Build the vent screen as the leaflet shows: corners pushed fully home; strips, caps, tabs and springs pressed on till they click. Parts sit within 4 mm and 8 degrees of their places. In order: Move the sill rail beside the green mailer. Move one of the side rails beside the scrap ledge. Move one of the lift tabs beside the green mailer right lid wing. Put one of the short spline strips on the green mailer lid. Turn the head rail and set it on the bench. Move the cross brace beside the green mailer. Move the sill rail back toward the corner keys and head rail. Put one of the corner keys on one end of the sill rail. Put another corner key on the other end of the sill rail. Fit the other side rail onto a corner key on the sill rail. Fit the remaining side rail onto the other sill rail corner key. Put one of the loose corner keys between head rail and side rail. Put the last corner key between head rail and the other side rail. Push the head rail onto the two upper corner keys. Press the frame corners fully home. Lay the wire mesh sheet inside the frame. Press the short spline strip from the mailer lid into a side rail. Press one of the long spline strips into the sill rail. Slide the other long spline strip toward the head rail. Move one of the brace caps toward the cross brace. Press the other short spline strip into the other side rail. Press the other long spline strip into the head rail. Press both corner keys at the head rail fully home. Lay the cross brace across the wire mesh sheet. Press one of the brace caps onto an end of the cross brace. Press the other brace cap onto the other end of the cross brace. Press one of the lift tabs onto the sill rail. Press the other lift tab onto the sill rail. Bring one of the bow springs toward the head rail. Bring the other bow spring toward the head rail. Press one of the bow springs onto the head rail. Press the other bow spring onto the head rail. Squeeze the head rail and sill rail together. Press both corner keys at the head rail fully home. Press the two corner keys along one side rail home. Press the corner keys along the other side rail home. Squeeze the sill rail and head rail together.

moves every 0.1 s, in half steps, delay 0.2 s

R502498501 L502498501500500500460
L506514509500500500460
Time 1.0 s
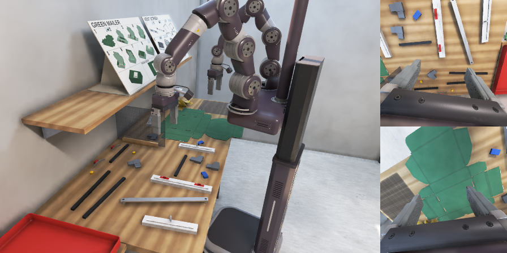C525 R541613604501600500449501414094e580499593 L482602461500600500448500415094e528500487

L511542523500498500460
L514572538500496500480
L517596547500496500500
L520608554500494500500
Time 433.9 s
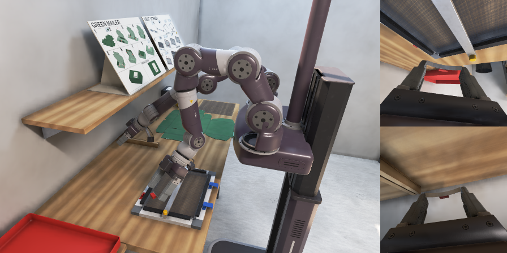C525 R430651523436574522467500406070e524569515 L475649426445575463556500417071e503537449

R510496497
hold
hold
hold
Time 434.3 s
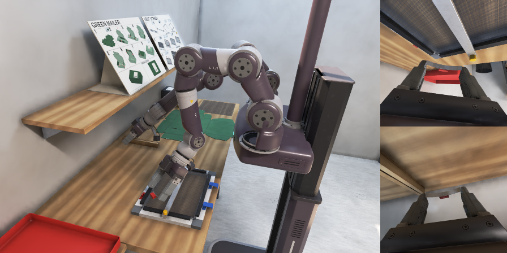C525 R433650522437574523467500406070e526568515 L475649426445575463555500417071e503537449

hold
hold
R501496498
hold
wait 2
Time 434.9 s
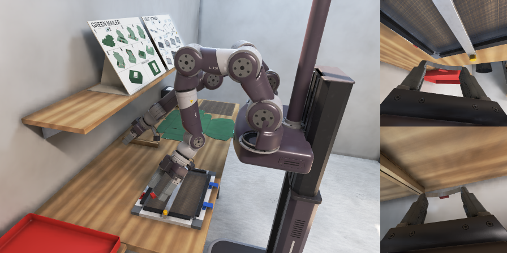C525 R433650521437574523467500406070e526567515 L475649426445575463555500417071e503537449

hold
R506498502500496500500
R510500500500490500500
R516498499500482500500
R524494498500476500500
R533492499500470500500
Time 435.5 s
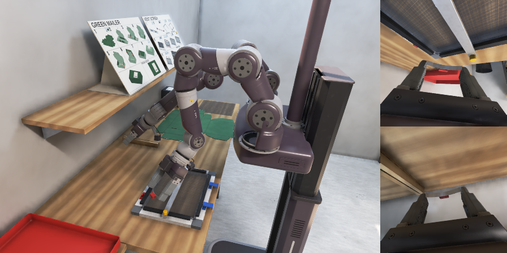C525 R434650521436574520471500404070e528566516 L475649426445575463555500417071e503537449

R540488497500468500500
R545482496498468499500
R551478495498470499500
R551476495500472500500
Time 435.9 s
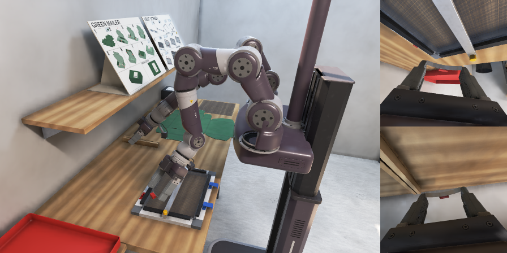C525 R441649521433574506492500400070e534561520 L475649426445575463555500417071e503537449

R546478494500476500500
R542478496500478500500
R541478495500480500500
R541476495500482500500
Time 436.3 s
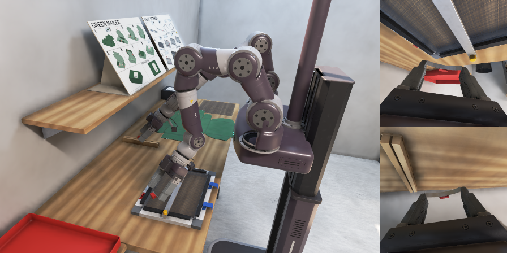C525 R450644520433574493511500401070e541554523 L475649426445575463555500417071e503537449

R544474495500484500500
R549472494501484498500
R552470494501482498500
R556468492500482500500
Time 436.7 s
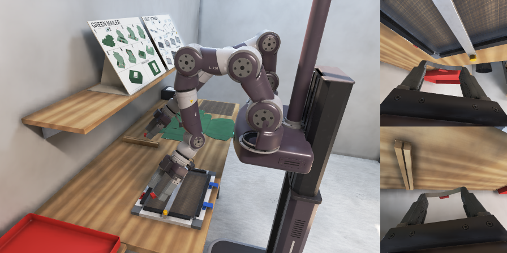C525 R459639518435574484524500403070e546546525 L475649426445575463555500417071e503537449

R562464491498482499500
R563462492498482499500
R564460490500482500500
R564462490500484500500
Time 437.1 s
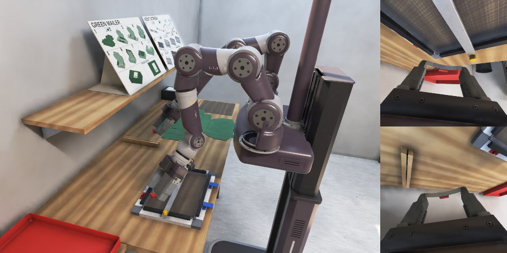C525 R470632517437574476536500407070e553536526 L475649426445575463555500417071e503537449

R563464489501486498500
R557466490500488497500
R549470491498490499500
R539476494500492500500
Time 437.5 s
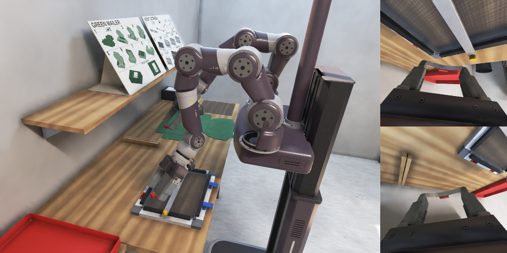C525 R483625515440574470546501411070e559525526 L475649426445575463556500417071e503537449

R529482494
R518488496500498500500
R510494497
hold
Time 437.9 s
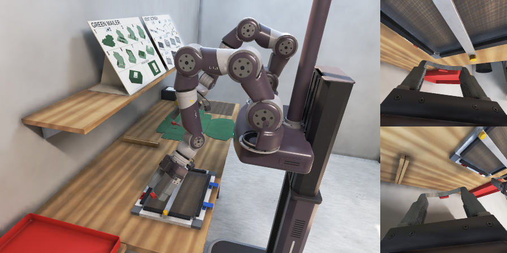C525 R490621513442574467550501413070e561519526 L475649426445575463555500417071e503537449

hold
R497524500e474512505
R493554502e447530511
R489582504500498500500e424552516
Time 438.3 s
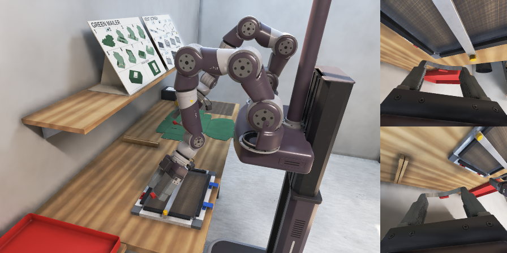C525 R491621513442574467550500413070e559519527 L475649426445575463555500417071e503537449

R485598507
R485606507
R489606504
R495596504
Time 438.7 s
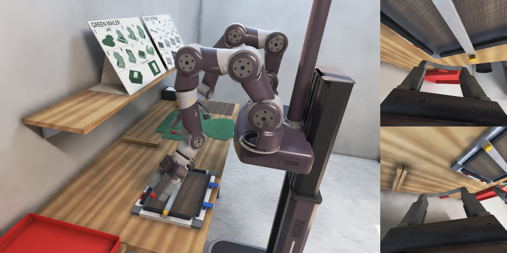C525 R488638514443574465551499414070e544533530 L475649426445575463555500417071e503537449

R499584502
R502566501
R502548501
R502524501
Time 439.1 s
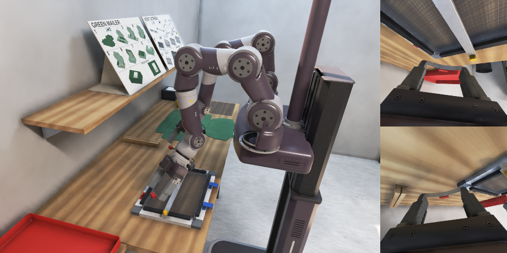C525 R486658514443574466551500414070e537549531 L475649426445575463555500417071e503537449

hold
R503500500
hold
L498500499
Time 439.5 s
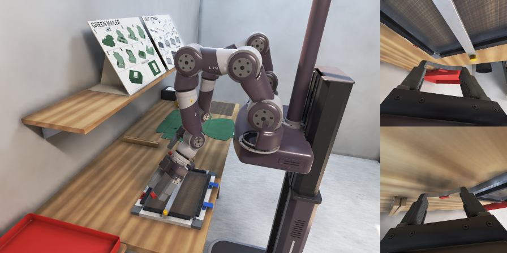C525 R486662515442574466551500414070e536552531 L475649426445575463555500417071e503537449

R502502501 L474508491
R503508500 L445516480500502500500
R501510498 L414526469500504500500
R500512497 L397532461500506500500
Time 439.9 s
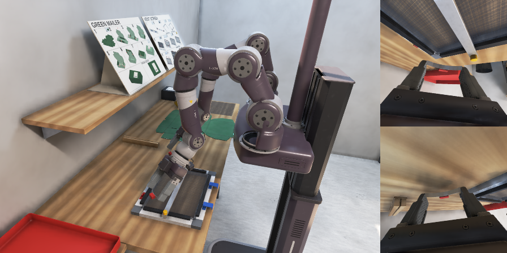C525 R487663515442574466551500414070e536553532 L472650425445575463555500417071e501539446

R500510500 L394532462502506501500
R503506500 L405530464502506501500
L430532473
R503500500 L456536482499504502500
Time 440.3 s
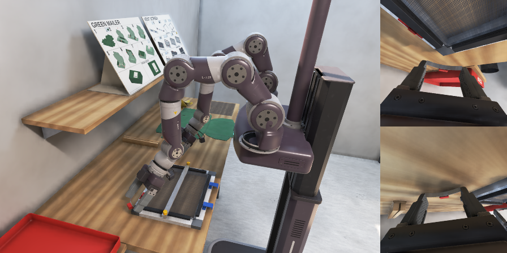C525 R486666514442574466551500414070e535555532 L451657417443575465552500415071e493547436

L479530495
L496522499
hold
L504502501
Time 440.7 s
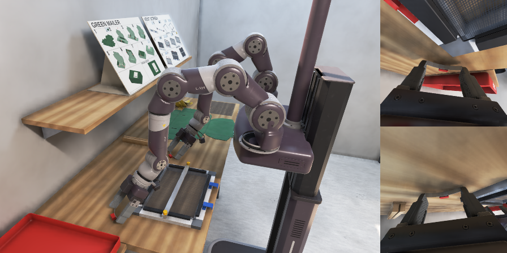C525 R486666514442574466551500414070e535555532 L442664414442574466551499414071e490554434

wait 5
R502500501
hold
hold
R500500500500500500514 L502500501500500500514
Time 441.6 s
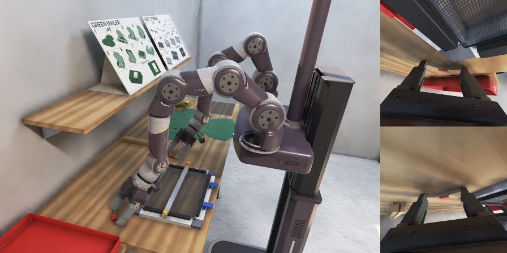C525 R486666514442574466551500414070e535555532 L442664414442574466551500414071e490554433

R500498500 L503496500
R500486500 L503484500
R503472500 L502470501
R503468500 L502466501
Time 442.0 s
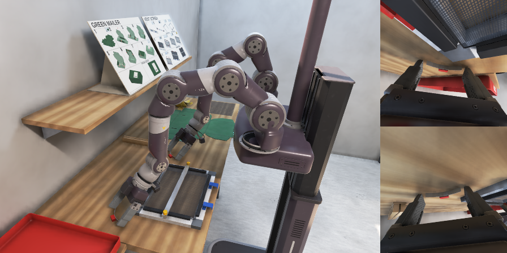C525 R486664514442574466551500414084e535555532 L442663414442574466551500414085e490553433

R503474500 L503472500
R503484500 L503484500
hold
hold
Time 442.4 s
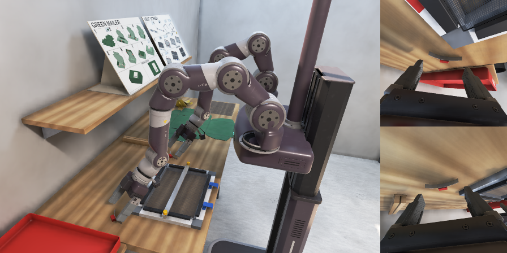C525 R487660514442574466551500414084e537550531 L442658414442574466551500414085e492549433

hold
R502472501501500498500 L500474503497506498508
R503448500504500498508 L501454506495514494500
R502450501513502492500 L496456512489532484500
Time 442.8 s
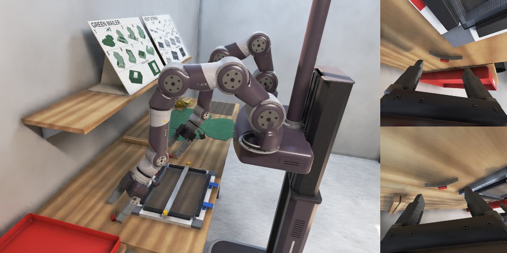C525 R486658514443575466551500414084e537548531 L442657414442574466549499413093e492547433

R502468504525506486500 L493472517484546478500
R500484503530506480500 L489486519482554474500
R502496501529506477500 L489494519482556474500
R503500502527506473500 L491496518481558476500
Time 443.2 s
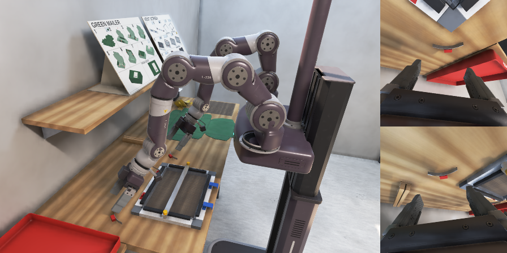C525 R487651515451585482548509413092e541538525 L440650418445580476516482403093e494539432

R505500504524504471500 L495496516482558477500
R505500504518504469500 L499496514481558479500
R506502502514502468500 L499498512483556480500
R503502500510502473500 L501500508486546485500
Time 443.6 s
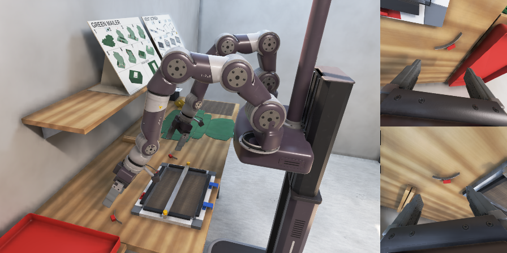C525 R487651516467594496548513413092e536534519 L439650421450585486477471407093e494537430

R502504501505500479500 L501500506490534490500
R499500502503500485500 L504496505492526491500
R500498503502500487500 L504496505493524492500
R504502501501500486500 L506498505492530491500
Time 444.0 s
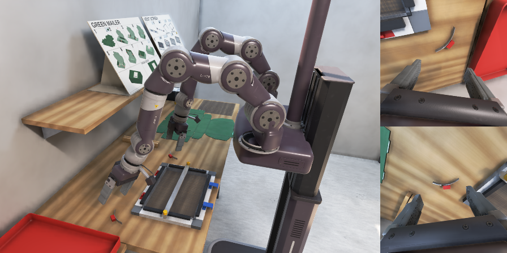C525 R487652516484599501549509414092e520529517 L439650422455589491450467420093e493536428

R506510499498498479500 L506500505488542489500
R504518495497498478500 L505500504486554485500
R502528497496500485500e487520500 L503500502485560484500e509510492
R503534500e482532501 L506500502485562484500e518518493
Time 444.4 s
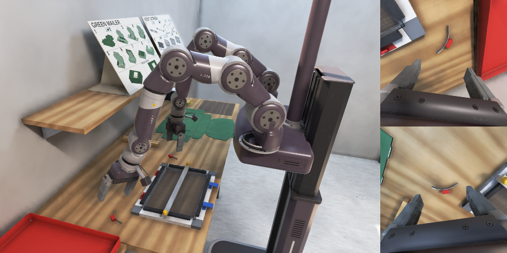C525 R488655515498600501551502414092e515532517 L439650423460592496427466441093e493536427

R502522501 L507500500485564484500
L507500500486564485500
L508504496486564485500
L505502494488564486500
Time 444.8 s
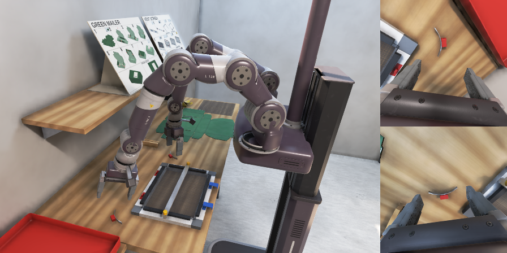C525 R488659515500600500551500414092e513536517 L440651423473596502404473490093e495538425

L506500492490564487500
L507502490490564487500
L510502487490564487500
L511502486490564487500
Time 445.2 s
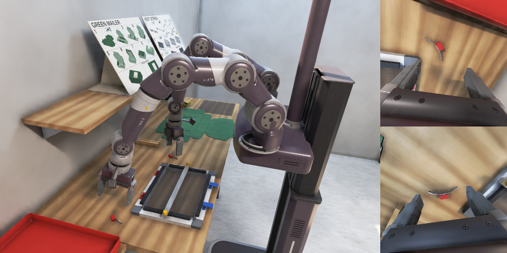C525 R488659515500600500551500414092e513536517 L441652420483599504408483536093e494541423

L512502484491564486500
L512504484491562486500
L509506484492556487500
L510510487496546489500
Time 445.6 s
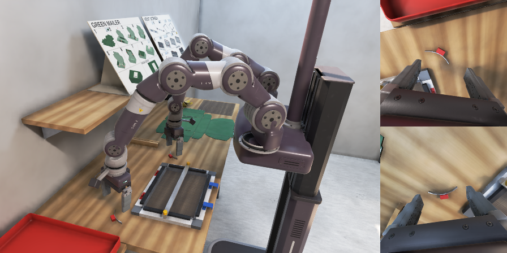C525 R488659515500600500551500414092e513536517 L443653417495600502433495574093e492543422

L507520490498530493500
L506526495497518498500
hold
L502504501
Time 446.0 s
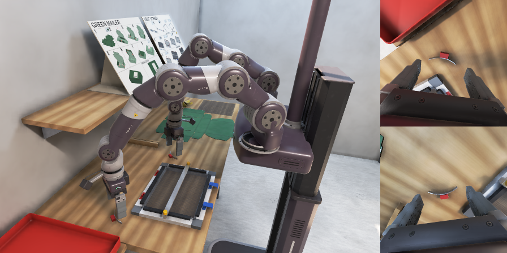C525 R488659515500600500551500414092e513536517 L444657415500600500448500586093e490548421

hold
hold
R503516502 L504514501
R502532504500502500500 L506532502500498500500
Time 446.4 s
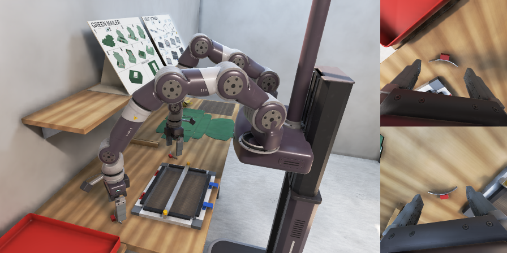C525 R488659515500600500551500414092e513536517 L444658415500600500449500586093e490549421

R502540504 L508538503
R502534504 L505534504500498500500
R503524502 L503522502
R502512501 L504512501
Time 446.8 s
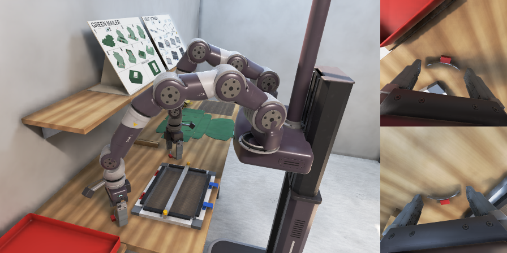C525 R488667516501600500550500413092e510543517 L444665415500600500448500585093e488554421

R504504501
L504502501
hold
hold
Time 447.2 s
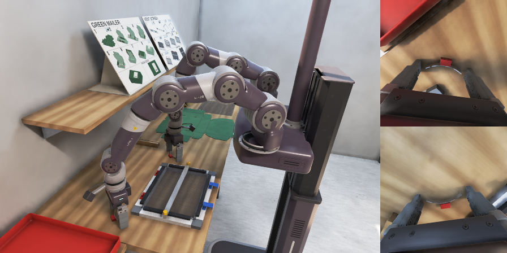C525 R488668516500600500550500413092e510544517 L444667415500600500448500585093e488556421

R503498500500500500500 L504498501
R503496500500500500460 L503494500500500500460
R502494501500500500460 L502492501500500500460
R502496501500500500460 L502494501500500500460
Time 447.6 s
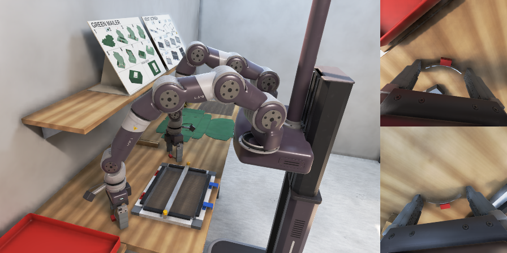C525 R488668516500600500549500413077e510544517 L445667415500600500448500585081e488555421

R502498501500500500490 L503496502500500500490
R502498501500500500490 L502496501500500500490
R502498501500500500490 L502496501500500500490
hold
hold
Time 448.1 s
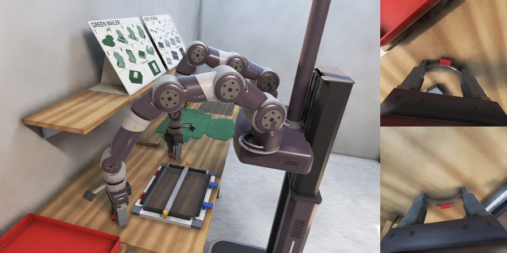C525 R488668516501600500549500413070e510544517 L445666415500600500448500585071e488555421

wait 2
R503468502 L502468501
R501440498500496500500 L503442502500496500500
R497426488500476500500 L506430512500474500500
R493434475500454500500 L512440521500452500500
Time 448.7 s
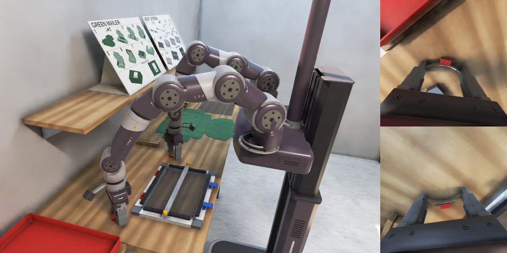C525 R488664516500600500550500413070e512538517 L444662415499600500448499585071e490550421

R486456465500440500500 L511462526498440499500
R483480463500436500500 L511484528500436497500
R483494463500434500500 L510496527501436498500
R483498463500432500500 L511498528500434500500
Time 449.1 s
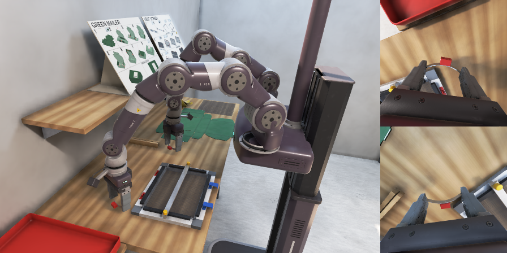C525 R486653509500600500579500439070e515532513 L446652420500600500419500558071e492543424

R486498462500432500500 L514498528500434500500
R487498463499432502500 L514496528500434500500
R486498462499434502500 L514496528500436500500
R483498463499434502500 L511498528498434499500
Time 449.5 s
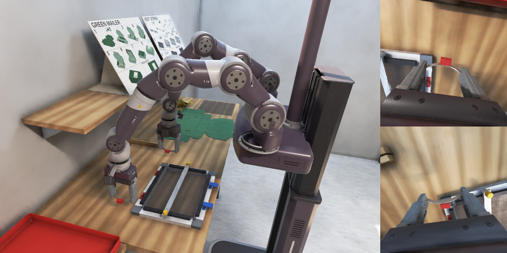C525 R482653502501600501597499477070e515534508 L448652424500600500402500520071e493541427

R483500463500432500500 L511498528500434500500
R485500464500432500500 L511498528500434500500
R486498462499432502500 L513498527500434500500
R487498463499434502500 L513498527500434500500
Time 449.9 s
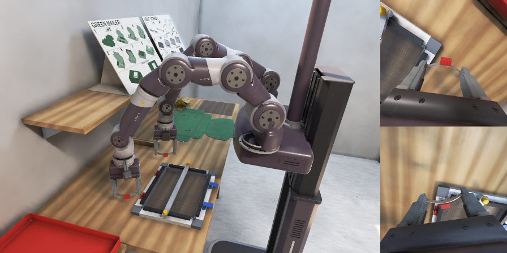C525 R478653493501600501595499532070e515537503 L450652431500600500405500468071e493540431

R486498462499434502500 L511496528500434500500
R486498462500432500500 L511496528500434500500
R486500462500432500500 L513498530500434500500
R485502464499434502500 L513502527500436500500
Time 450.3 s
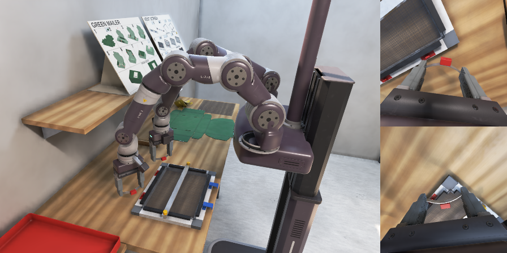C525 R475653486500600500573500568070e515540498 L452652436500600500427500432071e494539434

R485508467499440502500 L511506526500442500500
R487516473499448502500 L512512521500450500500
R495530484499468502500 L509522514500466500500
R499536492499486502500 L506530509500482500500
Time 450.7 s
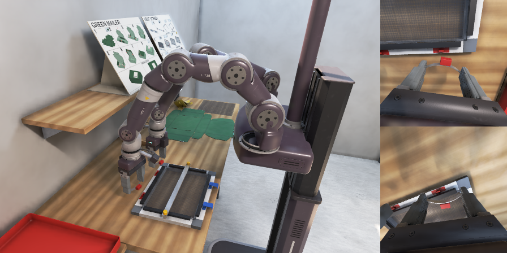C525 R471654479500600501536499593070e514545494 L454653441500600500463500407071e494540438

R501526498 L502522504
R502510501
hold
hold
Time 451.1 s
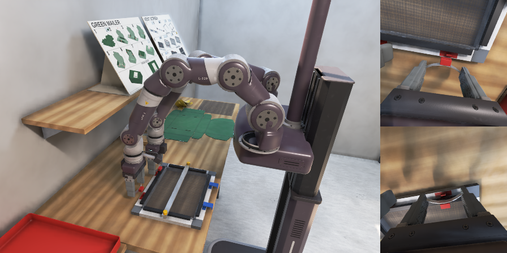C525 R470660477500600500526500597070e513550493 L455659442500600500474500403071e493543438

hold
hold
hold
R502496504
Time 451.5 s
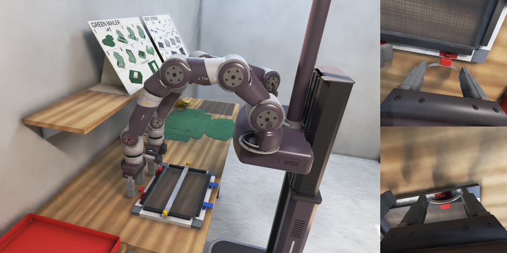C525 R471660477500600500526500597070e513550493 L455658442500600500474500403071e493543438

hold
R503498502
hold
hold
R496500502 L504500498
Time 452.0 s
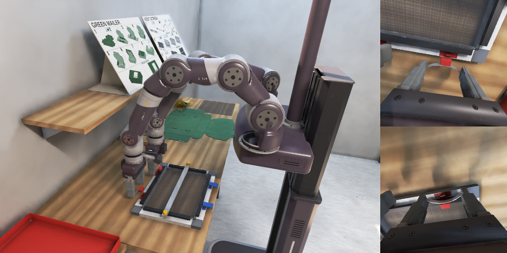C525 R471660477500600500526500597070e513549494 L455658442500600500474500403071e493543438

R490502503 L506502495
R486504502 L510504493
R487506500500498500500 L510504493
R493504500 L506504495
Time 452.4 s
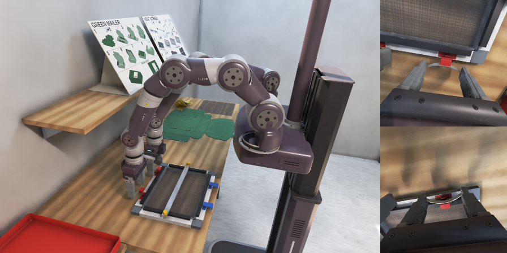C525 R468661477500600500526500597070e512552494 L456659441500600500474500403071e493544438

R500504500 L503504500
R502504501 L503504502
R503504502 L503502502
R503504502 L503502502
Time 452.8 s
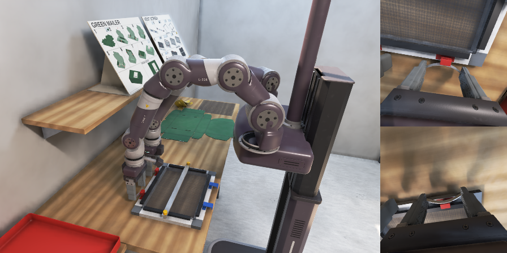C525 R467662477500600500525500597070e512554494 L456660441500600500474500403071e493544437

R503504502 L502504501
R502504501 L502506501
R502504501 L503506500
hold
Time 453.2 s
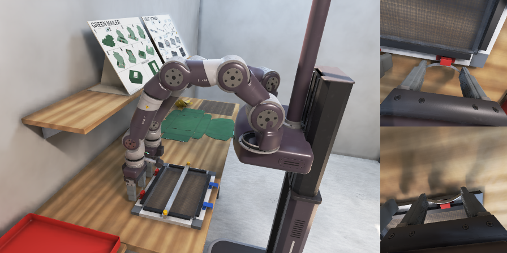C525 R467663477500600500525500597070e512554494 L456662441500600500474500403071e493545437

R503502502
hold
hold
L502498501500500500511
hold
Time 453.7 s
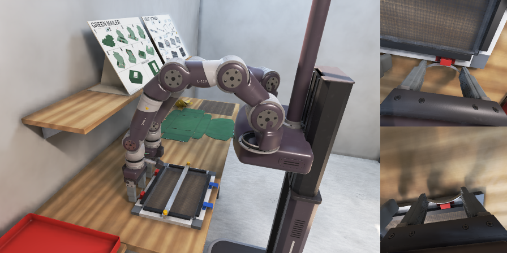C525 R467664477500600500525500597070e512555494 L456662440500600500474500403071e492546437

L502496501
L503488502
L503482502
L503480502
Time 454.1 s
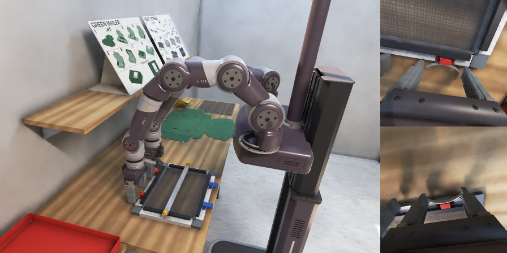C525 R467664477500600500525500597070e512555494 L456662440500600500474500403082e493545437

L503484500500500500460
L506490499499500502460
L510494500499500502460
L513498500498500499460
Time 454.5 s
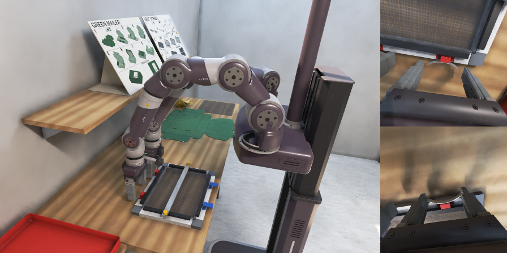C525 R467664477500600500525500597070e512555494 L456659440500600500474500403061e494543437

L511498498500500500464
L511498498500500500500
L510498500
L509500502
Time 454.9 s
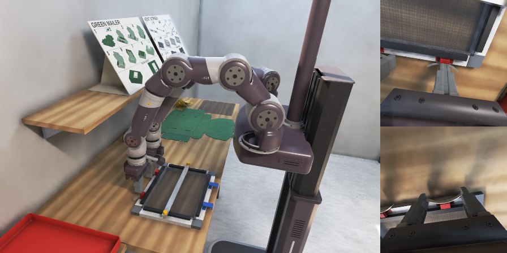C525 R467664477500600500525500597070e512555494 L458659440500600500474500403000e494542437

L504504501
L503504500
L502504501
L503504502
